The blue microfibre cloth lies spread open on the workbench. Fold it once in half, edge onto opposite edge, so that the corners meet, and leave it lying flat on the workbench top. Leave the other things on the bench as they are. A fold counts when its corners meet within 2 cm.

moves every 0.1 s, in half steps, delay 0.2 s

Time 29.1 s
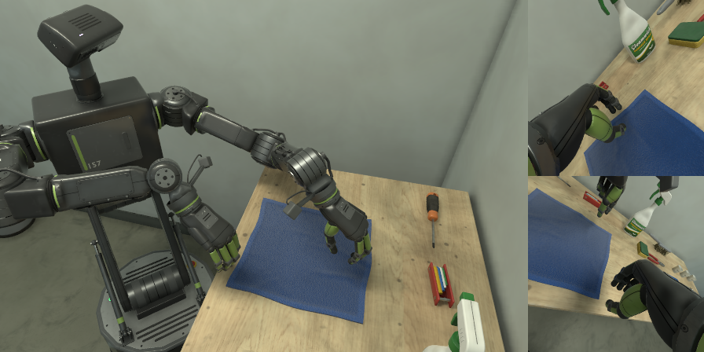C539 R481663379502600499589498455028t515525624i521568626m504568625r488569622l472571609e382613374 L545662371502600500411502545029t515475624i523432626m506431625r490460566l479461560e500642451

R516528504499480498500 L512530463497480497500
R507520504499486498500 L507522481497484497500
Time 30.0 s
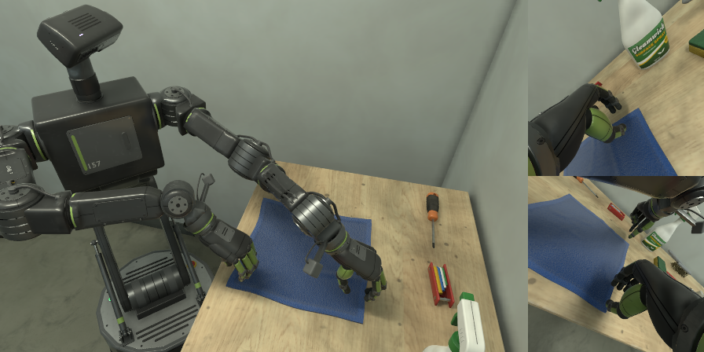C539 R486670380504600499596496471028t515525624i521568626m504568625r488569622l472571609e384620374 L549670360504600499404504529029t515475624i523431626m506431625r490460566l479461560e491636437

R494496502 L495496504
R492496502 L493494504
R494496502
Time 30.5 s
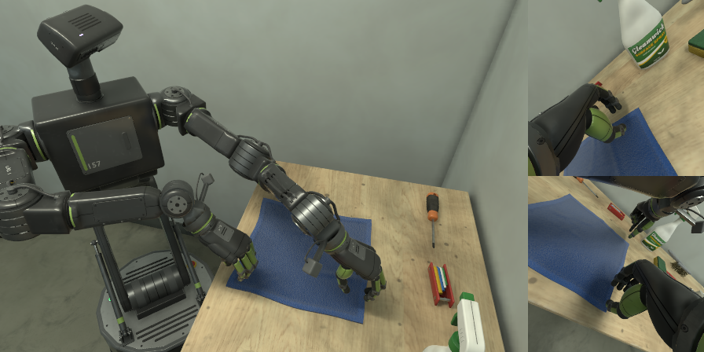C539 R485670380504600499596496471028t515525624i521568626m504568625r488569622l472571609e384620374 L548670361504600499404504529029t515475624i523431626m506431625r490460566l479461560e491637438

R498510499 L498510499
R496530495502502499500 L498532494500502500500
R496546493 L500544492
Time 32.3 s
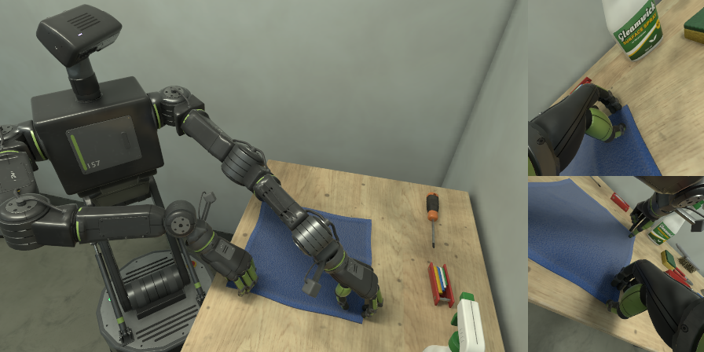C539 R485683378503600499595497470024t515527624i521566625m504567625r488565622l472567609e385627374 L548683358503600499405503530024t515472624i523434625m506433625r490460566l479461559e487639435

R499502498i500493498 L497502505i499506499r500500497
R498502499t500506498i500495498m500495499r500497500l500497500 L495500506t501490497i500504499m500504500r500500497l501499497
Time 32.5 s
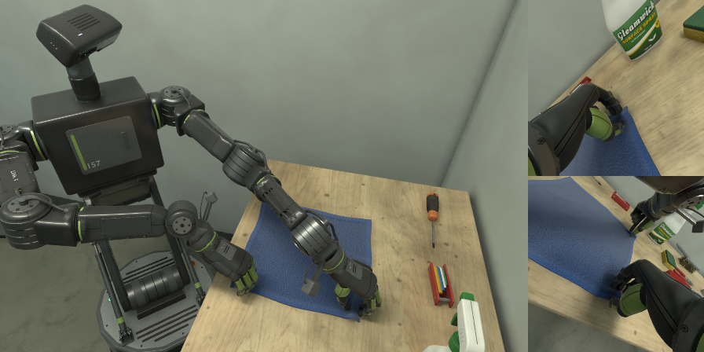C539 R486684378503600499595497470008t516540621i521561624m504565624r488563622l472565609e385627375 L548684358503600499405503530010t516464622i523440624m506439623r490460564l479461557e488640435

R498504499i499495499 L495500504t501491497r500500497
Rt500504499r500498500 L495500504t501491498i500503500m499503500r500500497l500500498
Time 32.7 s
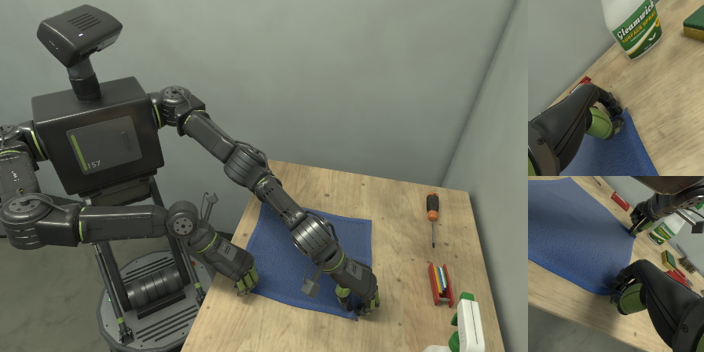C539 R486684378503600499595497470004t517542620i521560623m504563624r488561622l472563609e385627375 L548684359503600499405503530005t516462621i522442623m506441622r490460562l479461556e488641436

R498502501m500497500l500499500 L495502504t501491497i500504499m499503499r500500497l500500498
R499504498t500505499i500494499m500497500r500498500l500498500 L495502506t501491497m500504499l500500498
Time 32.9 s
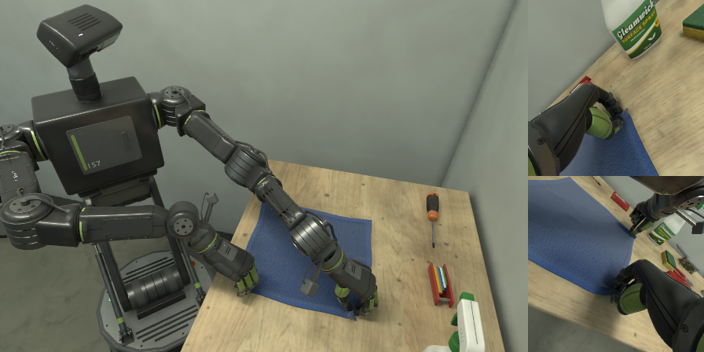C539 R486684378503600499595497470003t516542620i521559624m504562624r488560622l472562609e386627375 L548684359503600499405503530003t516460621i523442623m506442623r491460560l479460554e488642436

Rt500506499m500497500 L495502504502500499500t501491497i499505499m500504499r500499498l500499498
Ri500494498m500497500r500498500l500498500
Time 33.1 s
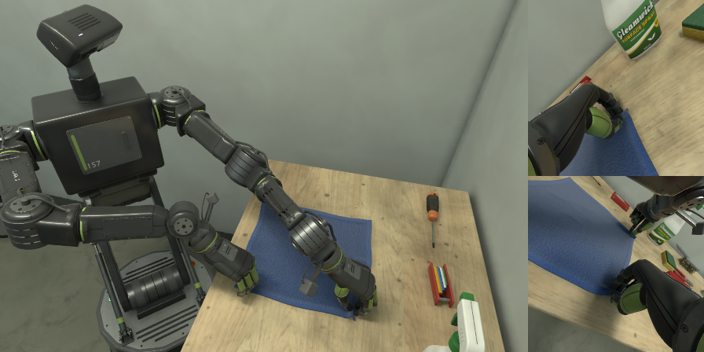C539 R487684378503600499595497470003t516542620i520559624m504561624r488559622l472561609e386627375 L547684359503600499405504530002t516459621i523443624m506442623r491460558l479460553e489642437

Rt501508498i500493498m500496500r500498500l501498500 L497504503t501490497i499506499m500504499l500499499
Rm500496499r500498500l501498500 Lm500505499r499499499l500499499
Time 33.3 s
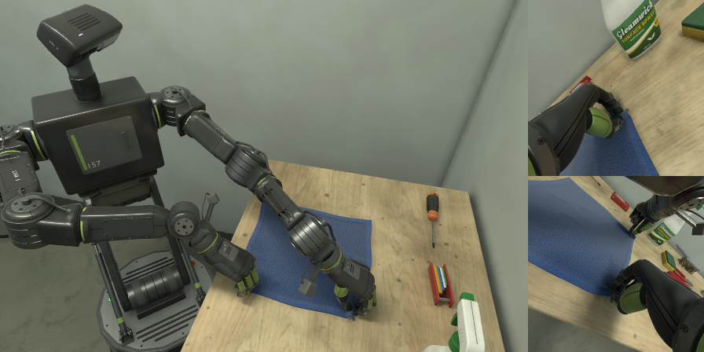C539 R487684378503600499595496470002t516543621i521559625m504560624r488557622l472559609e386627375 L547684359504600499405504530002t516459622i523443624m506443623r491459557l479459552e489642436

Ri500492498m500496499r500498500l500498500
Rt500508497i500491497m500496499r500498500l500498500 Lt501489496i499507498m500505498r499499499
R496506501t500509497m500496499 Lt501488496m500505498r500498499
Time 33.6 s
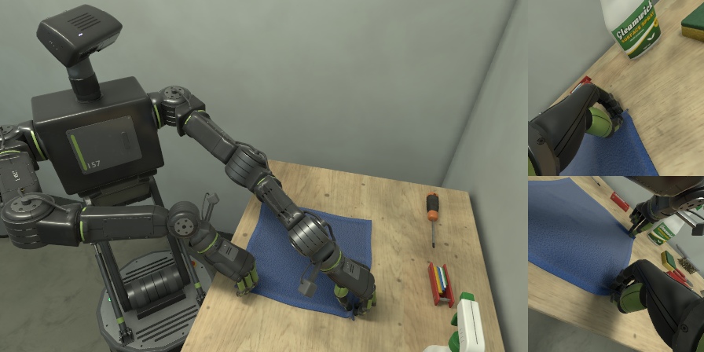C539 R487684377503600499595496470001t517543622i521559625m504559624r488556622l472558609e386627375 L547684359504600499405504530001t516459622i523443625m506443624r490459557l478458551e489642437

Ri499491497m500496499
Rr500499500l500499500 Lm499506498
R498500501m500496499 L495498504i499508497
R500488500t501510496i500490497r500499500 L493488504501500502500
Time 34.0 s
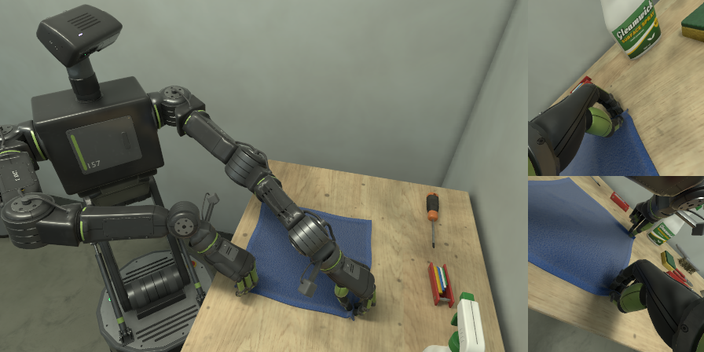C539 R487683378503600499595496470001t516543622i521559625m504559625r488555622l472556609e386627375 L547684359504600499405504530001t516459622i523443625m506443624r490457556l478458551e489642437

R502474499m500495498l500499500e502504501 L493474504t501487495
R502458499r500499500e503502503 L491458505m500506497
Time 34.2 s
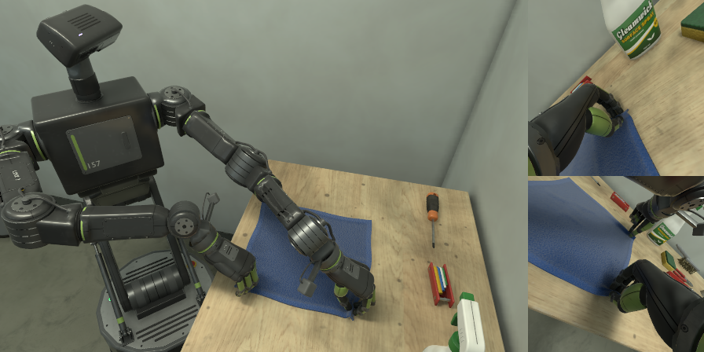C539 R487683377503600499595497470001t516543622i521559625m504558625r488554622l472556609e386627375 L547683359503600499405503530001t516459623i523443625m506444624r490457556l478458551e489642437

R498452501t500511496e503488503 L491448505
R496450501e503480503 L493446504
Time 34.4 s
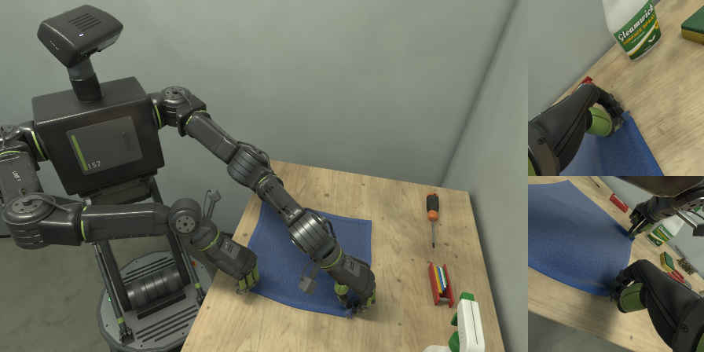C539 R488679377502600499595497470000t517542622i522558625m504557624r488554622l472555609e386627376 L547679359503600499405503530001t516459623i523443625m506444624r490457556l478458551e490641438

R496460501r500499500 L495460504
Ri499489496m501496499l500499500 L496480501
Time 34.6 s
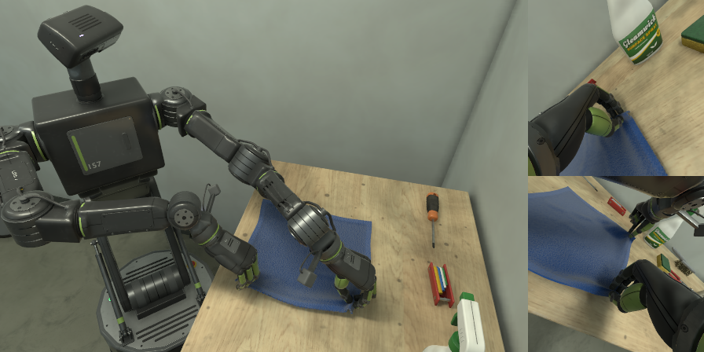C539 R488674377503600499595497470000t517543622i522559625m504557624r488553622l472555609e386625376 L546674359503600499405503530001t516459623i523443625m506444624r490457556l478458551e490640438

L496496501
hold
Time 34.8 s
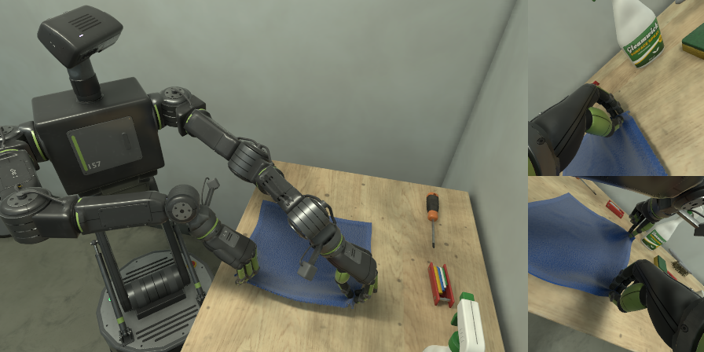C539 R488671377503600499595497470000t517543622i522559626m504557624r488553622l472555609e387624376 L546671359503600499405503530001t516459623i523443625m506444624r490457556l478458551e490638437

hold
hold
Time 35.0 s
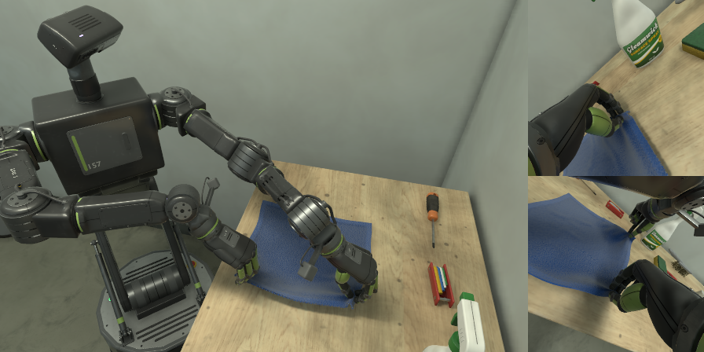C539 R488672377502600499595497470000t517543622i522558625m504556625r488552622l472554609e387624376 L546672359503600499405503530001t516459623i523443625m506444624r490457556l478458551e490638437

R496496501
hold
R498494501499500498500 L496494501
R496482501498500492500 L494482502494500495500
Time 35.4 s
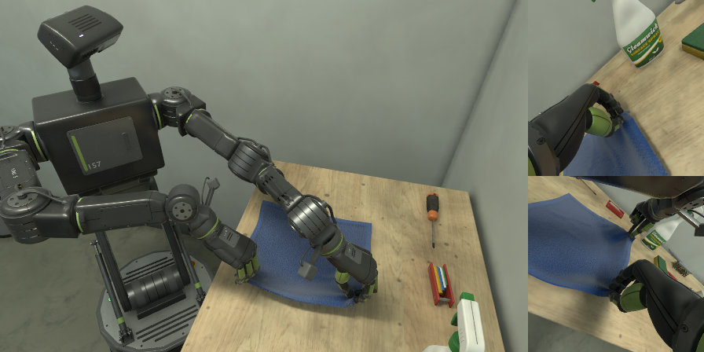C539 R488672377502600499595497470000t517543622i522558625m504556625r488552622l472554609e387624376 L546672359503600499405503530001t516459623i523443625m506444624r490457556l478458551e490638437

R494466502496500487500 L492466502488500489500
R493448504493500483500 L493450504483500486500
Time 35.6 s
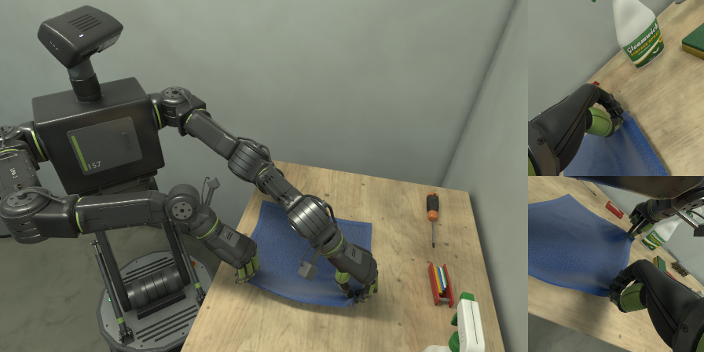C539 R488670377505600498595495470000t517543622i522558625m504556625r488552622l472554609e386623375 L546670359504600498405505530001t516459623i523443625m506444624r490457556l478458551e491639438

R491434505491500478500 L492434502481500485500
R491418505490500474500 L492416502483500484500
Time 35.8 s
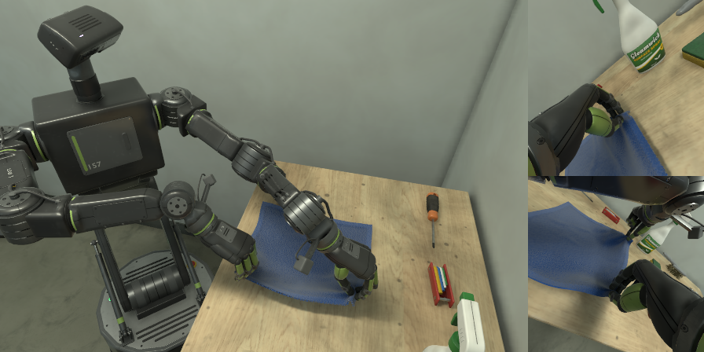C539 R488665377511599496595488470000t517543622i522558626m504557625r488552622l472554609e383621373 L546665359510599492405512529001t516459623i523443625m506444624r490457556l478458551e494641442

R490406503489500470500 L492402502486500487500
R492398502489500470500 L494394502489500491500
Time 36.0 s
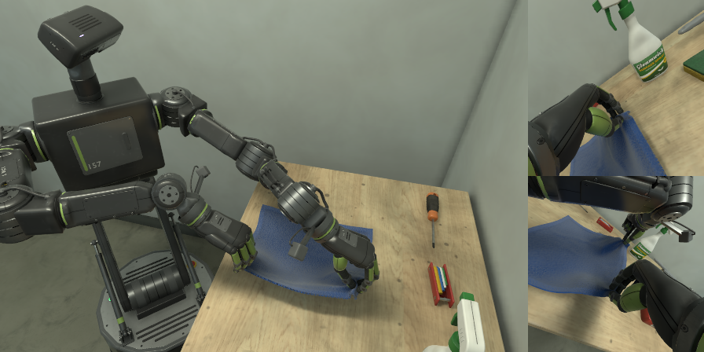C539 R488657377521597492593478471000t517543622i522559626m504557625r488552622l472554609e379618371 L546657359515598485406519528001t516459622i523443625m506444624r490457556l478458551e495641444

R492398502488500474500m500496498 L495396504491500492500e503450497
R494398502489500478500 L495396504489500491500
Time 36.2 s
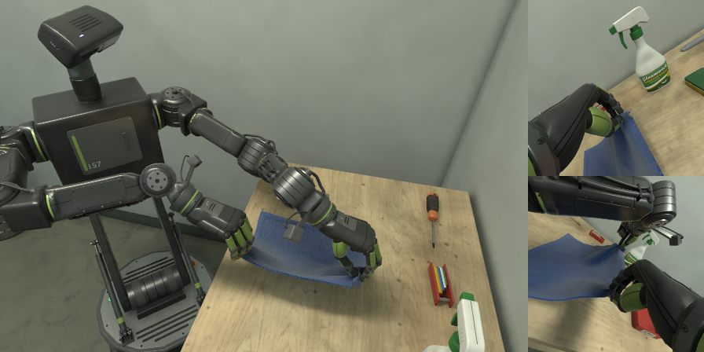C539 R488645377532594488590466472000t517543622i522559626m504557625r488552622l472554609e375614370 L546645359519596481407524527001t516459622i523443625m506444624r490457556l478458551e496638444

R495398504493500481500t500511496 L497396505489500491500
R495398506496500485500 L495398506488500489500
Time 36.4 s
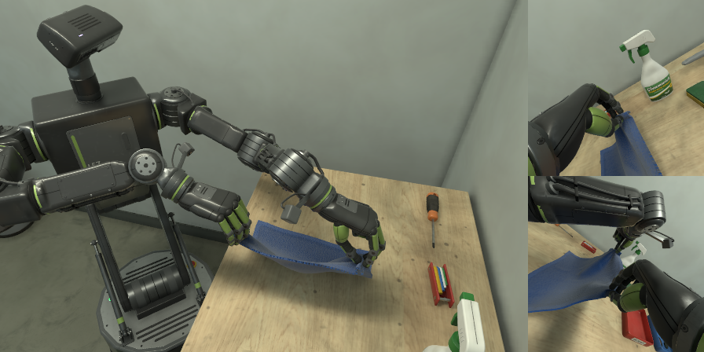C539 R488631377541590483586456474000t517543622i522559626m504557625r488552622l472554609e373610370 L546631359523594476408529526000t516459622i523443625m506444624r490457556l478458551e497632444

R496398507497500488500 L496398509486500487500
R501404518498500492500r500499500 L500404523489500491500
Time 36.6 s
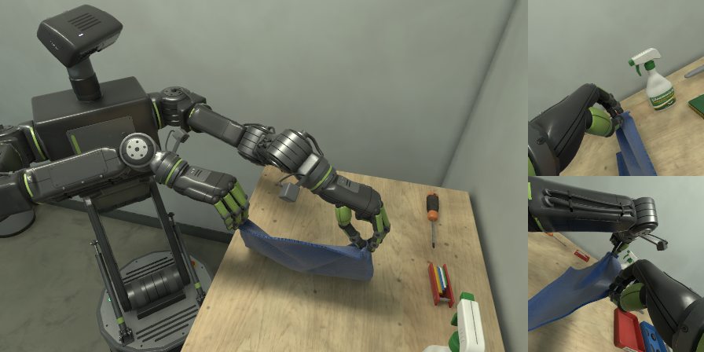C539 R488623378545587482584452475000t517543622i522559626m504557625r488552622l472554609e372606370 L546623360526593473409533525000t516459622i523443625m506444624r490457556l478458551e496628443

R506422536501500496500i498488496 L507420538496500495500
R515466558506498498500 L515464558507498504500
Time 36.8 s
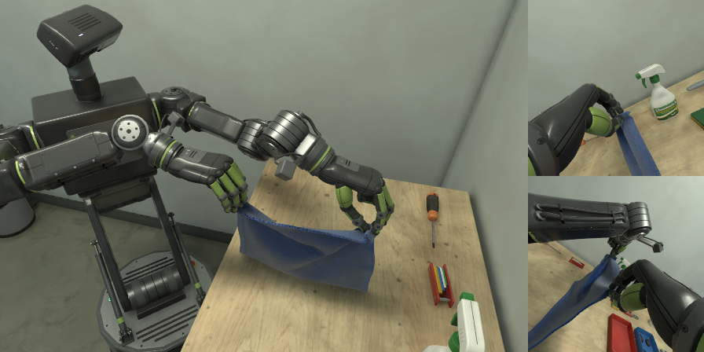C539 R488612379548586481582449475000t517543622i522559626m504557625r488552622l472554609e373601372 L546612361529590469410537523000t516459622i523443625m506444624r490457556l478458551e497624444

R519510574506498498500l500499500e537506519 L521508573517498510500
R522544577506498498500t501511495m500495498 L524544574515500508500
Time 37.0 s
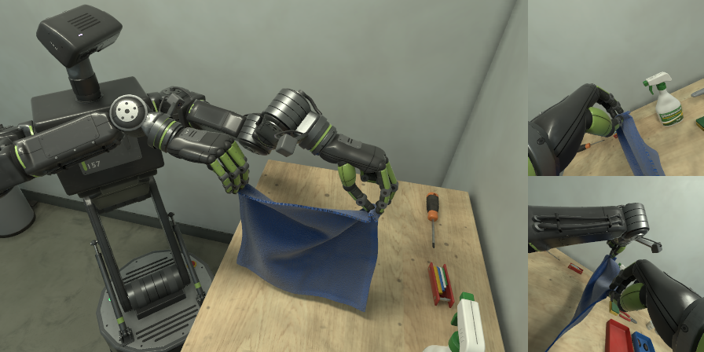C539 R490608385548586483582449475000t516543622i521559626m504557625r488552622l472554609e375598375 L548608367529591471410536523000t516459622i523443625m506444624r490457556l478458551e498621446

R521560573508498498500e531514514 L521562571510500505500
R519568572508500498500e525490522 L516568570507500502500
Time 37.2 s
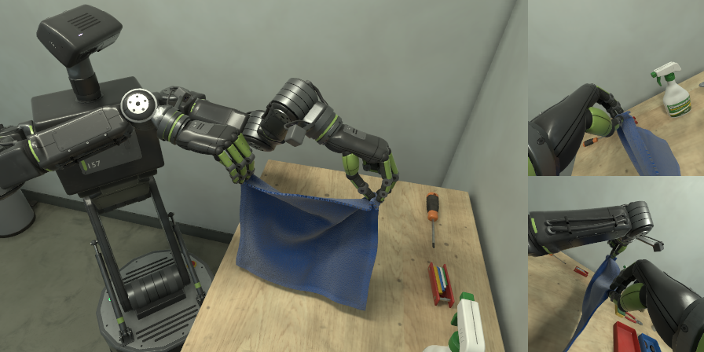C539 R493614396549586486582449474000t516543622i521559626m504556625r488551622l472553609e379600377 L552614378525594477409531526000t516459622i523443625m506444624r490457556l478458551e502624451

R516568570506500498500e528490525 L514566569504500499500
R516570568506498498500 L514568569503500497500
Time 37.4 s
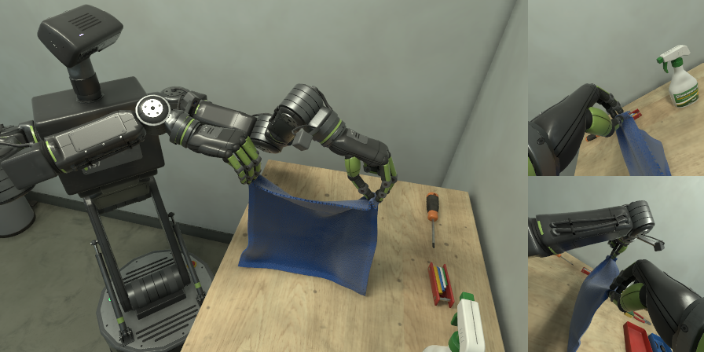C539 R496622403550586488582449473000t516543622i521559626m504556625r488551622l472553609e382599379 L554622385525594479408531526000t516459622i523443625m506444624r490457556l478458551e506631458

R517572566506498498500 L515572566504500499500e521546581
R516574562506498498500 L516574564504500499500e516542583
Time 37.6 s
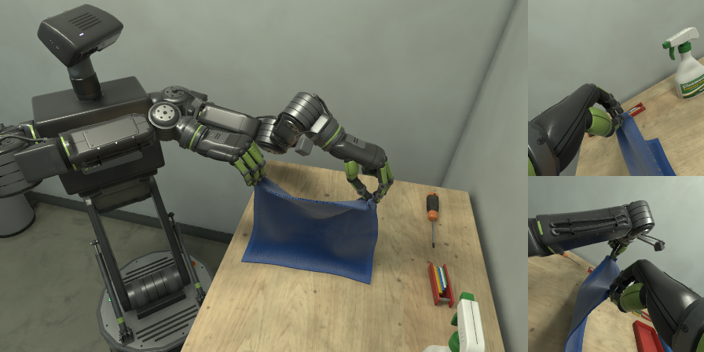C539 R498628409550586490582449472000t516543622i521559626m504556625r488551622l472553609e386600381 L555628391527594479409531526000t516459622i523443625m506444624r490457556l478458551e509638467

R515574560506498500500e546556522 L516574562504500499500
R517572558505500509500e546550530 L515572558505500503500
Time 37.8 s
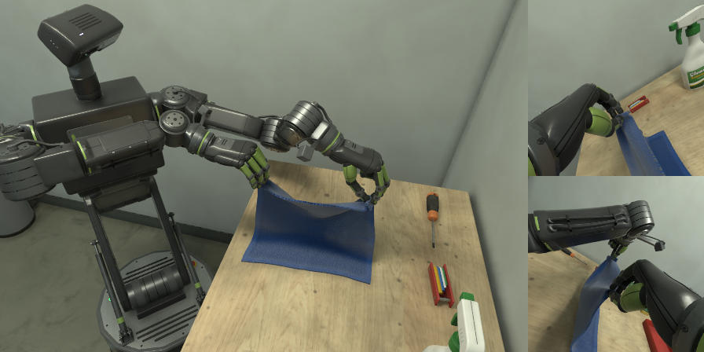C539 R500636416551586493581449472000t516543622i521559626m504556625r488551622l472553609e391605383 L558636398527594481409532526000t516459622i523443625m506444624r490457556l478458551e510643476

R516566554504500515500 L513568552509500508500
R513554544506498519500 L512556542509500510500
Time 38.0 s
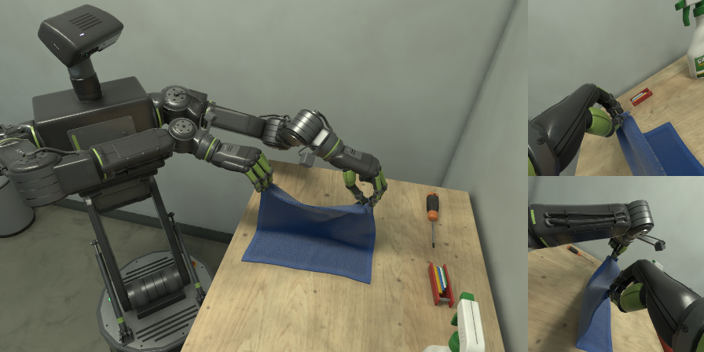C539 R502645423548587494583452471000t516543622i521559626m504556625r488551622l472553609e395611386 L560645405527595483409531527000t516459622i523443625m506444624r490457556l478458551e511646485

R509542533504498522500 L509542533509500510500
R507532523503500518500 L505530526507498508500
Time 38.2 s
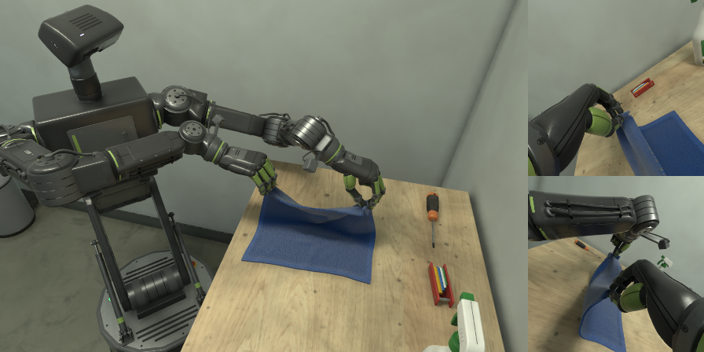C539 R504651428542591496586459471000t516543622i521558626m504556625r488551622l472553609e399613390 L561652410523596486408526528000t516459622i523443625m506444624r490457556l478458551e511648490

R503522518502500514500i500488496 L503522518506498507500
hold
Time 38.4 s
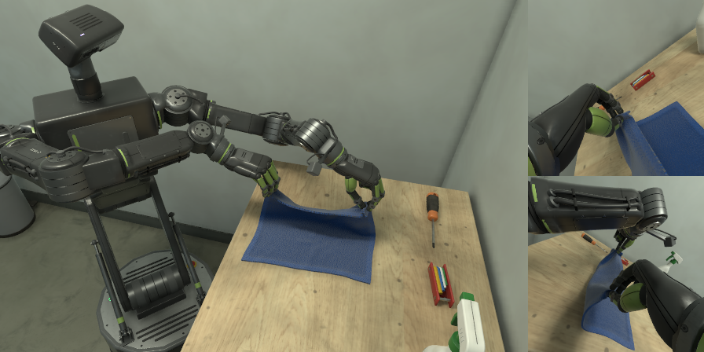C539 R505655431535594498589466470000t516543622i521558626m504556625r488551622l472553609e402614394 L562655413520597488407522528000t516459622i523443625m506444624r490457556l478458551e511648492

R497500503
Rt501513495 L496496501
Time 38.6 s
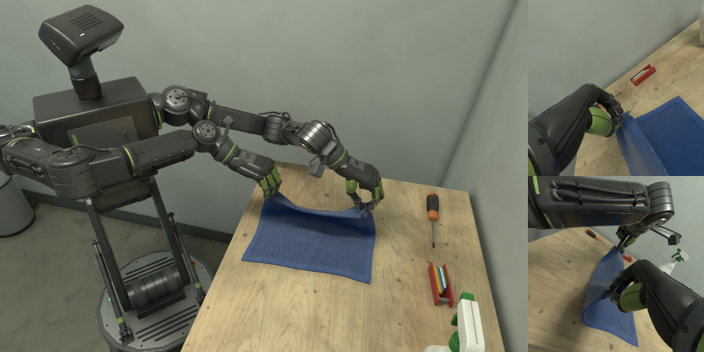C539 R505657432532595498590469470000t516542622i522558626m504556625r488551622l472553609e403614395 L563657414518598490406520528000t516459622i523443625m506444624r490457556l478458551e511649492

hold
hold
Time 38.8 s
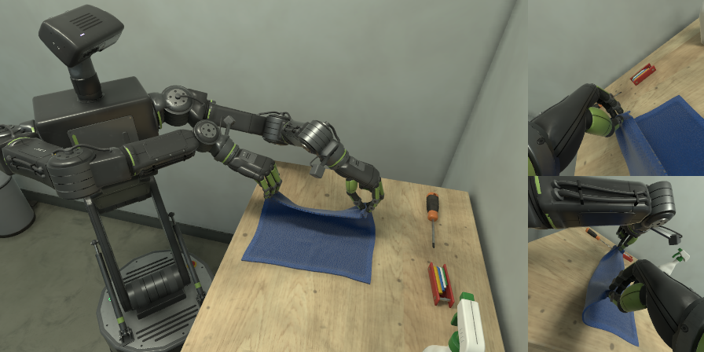C539 R505657432532595498590469470000t516542622i522558626m504556625r488551622l472553609e403614395 L562657414518598490406521528000t516459622i523443625m506444624r490457556l478458551e511649492

hold
Rr500499500
hold
R498500492501500502500 L498500492
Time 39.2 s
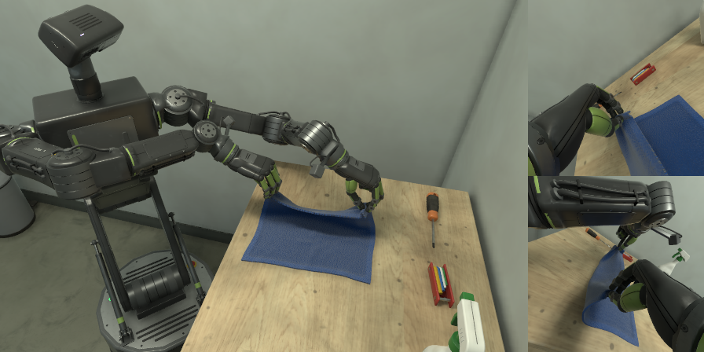C539 R505657432532595498590469470000t516542622i522558626m504556625r488551622l472553609e403614395 L563657414518598490406521528000t516459622i523443625m506444624r490457556l478458551e511649492

R497504474 L500506477501500502500
R497510455499498504500 L502512462501500504500
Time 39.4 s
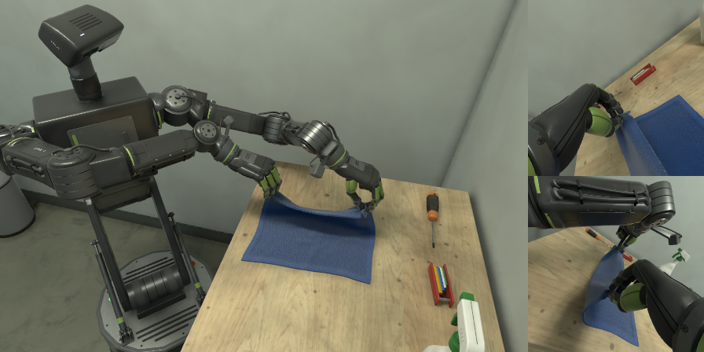C539 R505657430531595498591470470000t516542622i522558626m504556625r488551622l472553609e403614395 L563658413518598490406520528000t516459622i523443625m506444624r490457556l478458551e511649492

R498514442500498506500 L503516451501498504500
R498518434500498508500e489534478 L503522445503498503500
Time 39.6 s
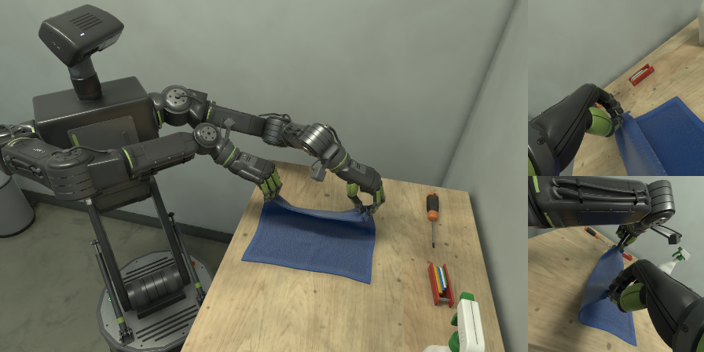C539 R505659427530595498591471471000t516542622i522558626m504556625r488551622l472553609e402615393 L563659409517598491406519528000t516459622i523443625m506444624r490457556l478458551e510649487

R496522430500498508500e489544476 L504526441503498503500
R498526428500498508500 L506530440503498503500
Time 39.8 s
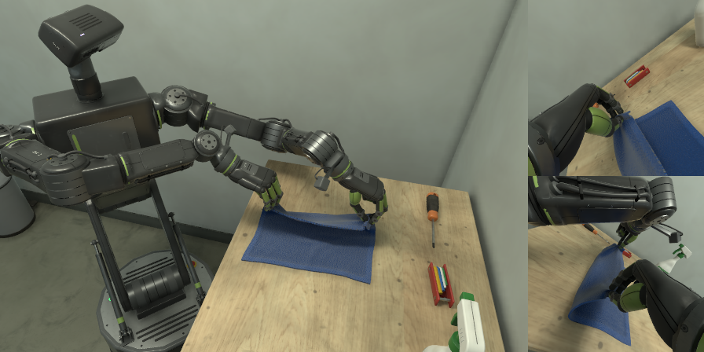C539 R505661419527596498592474471000t516542622i522558626m504556625r488551622l472553609e400617390 L564662403515599492405517528000t516459623i523443625m506444624r490457556l478458551e510650480

R498526430499498511500 L506530442501498504500
R498532434499496513500 L503536445504496505500
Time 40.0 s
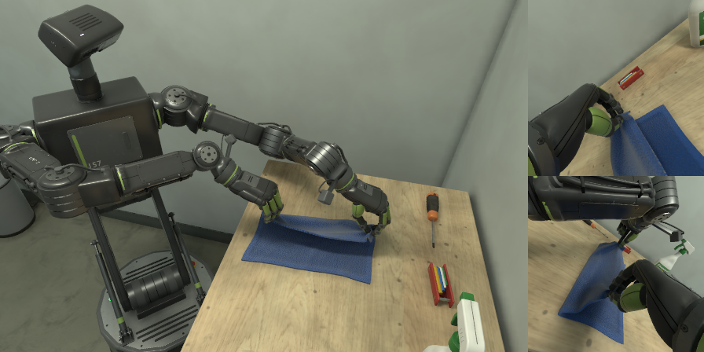C539 R505664411524597499593477472000t516542622i522558626m504556625r488551622l472553609e399621387 L564665396513599493405515527000t516459623i523443625m506444624r490457556l478458551e508650473

R493534440499496513500 L498538451504496505500
R488534451500496515500 L491540461504496507500
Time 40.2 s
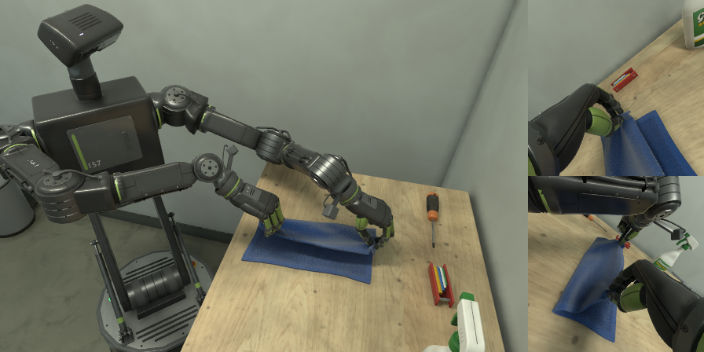C539 R505668404519598499595482473000t517542623i522558626m504556625r488551622l472553609e398623387 L565670390511599495404512526000t516459623i523443625m506444624r490457556l478458551e506649466

R480532468499496517500 L485538475504496507500
R478524488498496515500 L480530489502496508500
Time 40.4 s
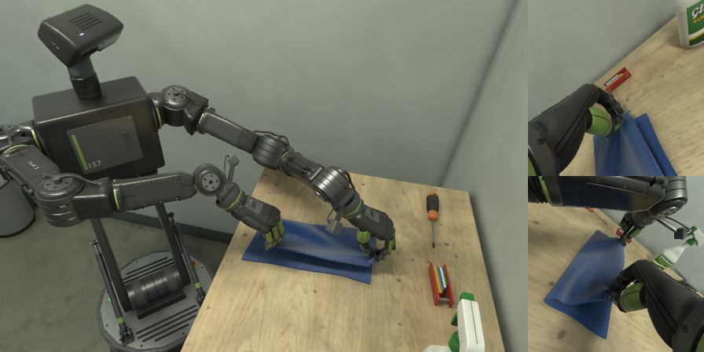C539 R503672398513599499596487475000t517542623i522558626m504556625r488551622l472553609e398625386 L564675385508600497404508525000t516459623i523443625m506444624r490457556l478458551e504649460

R479516500499496513500 L479520500502498506500
R484508503 L484510503501498504500
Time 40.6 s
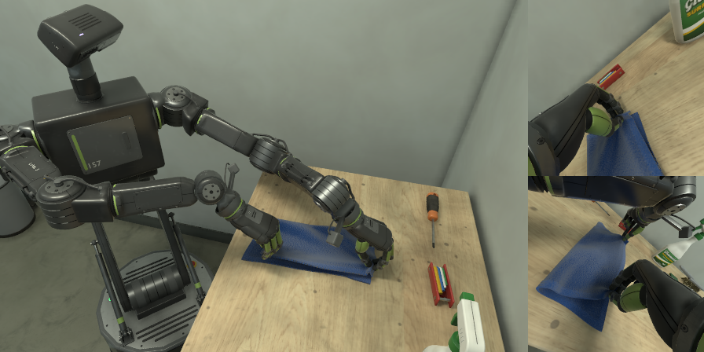C539 R501675396507600499597493476000t517542623i522558626m504556625r488551622l472553609e398625386 L562679384505600498403505524000t516459623i523443625m506444624r490457556l478458551e502650458

R490502503 L490502503
hold
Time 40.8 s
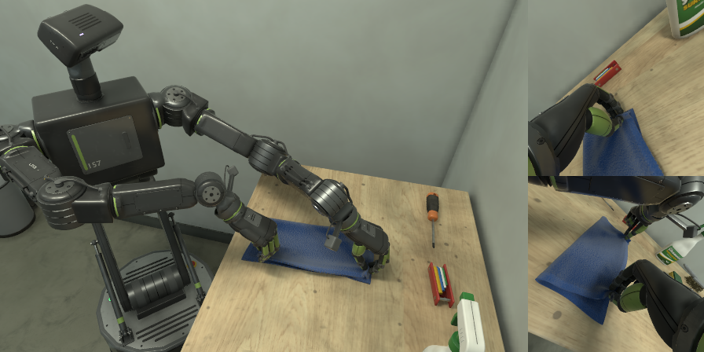C539 R500677396504600499597496477000t517542623i522558626m504556625r488551622l472553609e398626386 L561680384503600499403503523000t516459623i523443625m506444624r490457556l478458551e502651458

R496498501501500502500
hold
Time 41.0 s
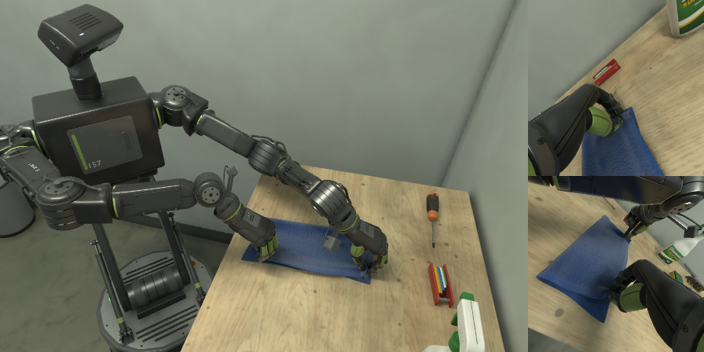C539 R499677396504600499597496477000t517542623i522558626m504556625r488551622l472553609e398626386 L560680384503600499403503523000t516459623i523443625m506444624r490457556l478458551e502651458

hold
hold
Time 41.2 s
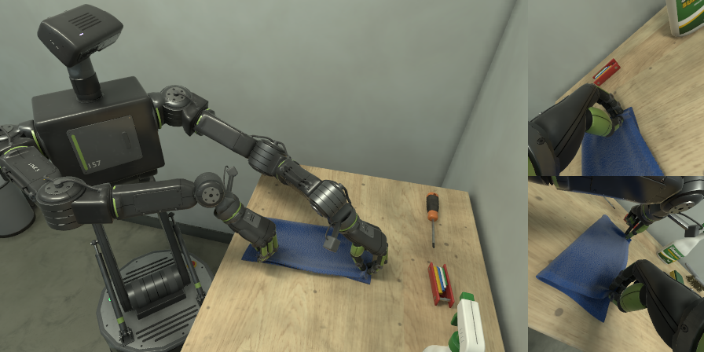C539 R499677396503600500597497477000t517542623i522558626m504556625r488551622l472553609e398626386 L560680384503600499403503523000t516459623i523443625m506444624r490457556l478458551e502651458

hold
L498496501
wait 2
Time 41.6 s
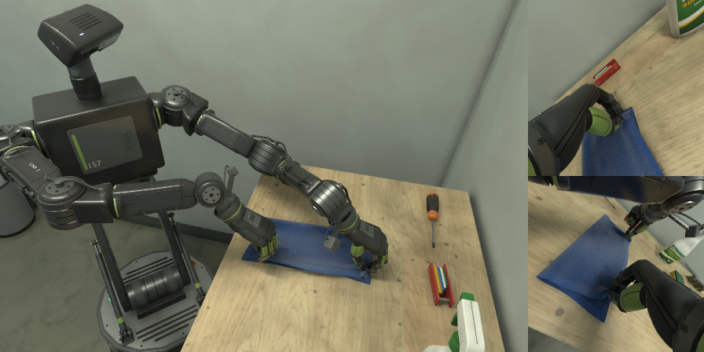C539 R499677396503600499597497477000t517542623i522558626m504556625r488551622l472553609e398626386 L560680384503600499403503523000t516459623i523443625m506444624r490457556l478458551e502651458

hold
L494496502t500489496i499507498m500505498r500500501
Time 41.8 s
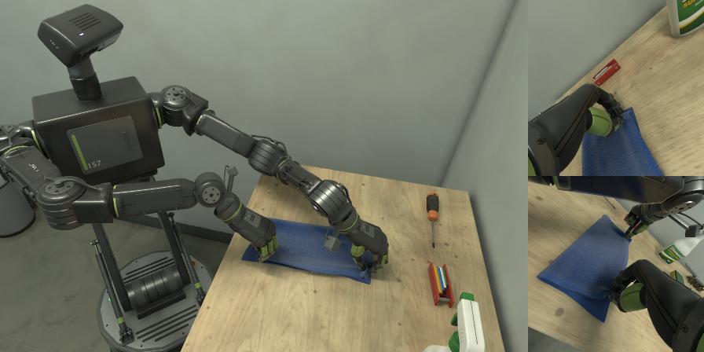C539 R499677396503600499597497477000t517542623i522558626m504556625r488551622l472553609e398626386 L561680384503600499403503523000t516459623i523443625m506444624r490457556l478458551e502651458

R494498502 Lt500498499i500501499m500499500r500502503l501502502
R490498503 L492496502t499507501i500495500m500494501r500501505l500501504
R488496501 L488496503t499511502i500493501m500492502r500502505l500502505
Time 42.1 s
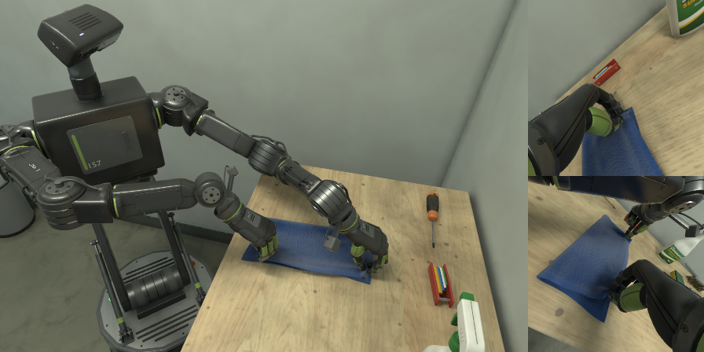C539 R499677396503600499597497477000t517542623i522558626m504556625r488551622l472553609e398626386 L560680384503600499403503523001t516459623i524443625m506444624r490458557l479459551e502651458

R486496502 L487498504t499515502i500490501m500490501r500501504
R483498505 L482496503t499510501i500493501r500500502l500500502
